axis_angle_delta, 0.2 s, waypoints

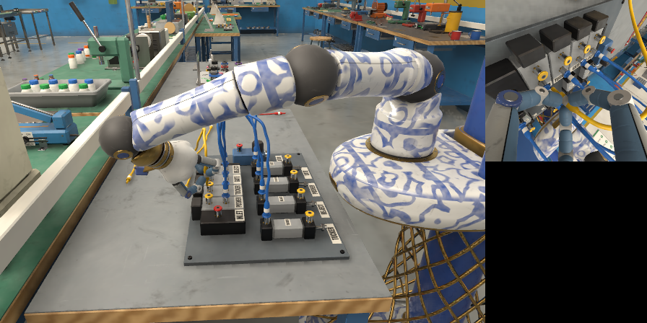R 522 36 924, -52 -58 -63, -40 -48 78, 10, tips 0 -14 131, 12 5 132, -11 5 132. Base. Camera 479 742 1309, -5 -89 -45, -100 6 -1

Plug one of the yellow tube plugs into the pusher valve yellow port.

position: -0.1 0.1 -0.6; rotation: -0.80 0.41 0.44 0.2; gripper: 0.0; thumb: 0.0 0.0 0.1; index: -1.0 -0.1 -0.7; middle: 1.0 -0.2 -0.6
base: 0.0 0.0 0.0
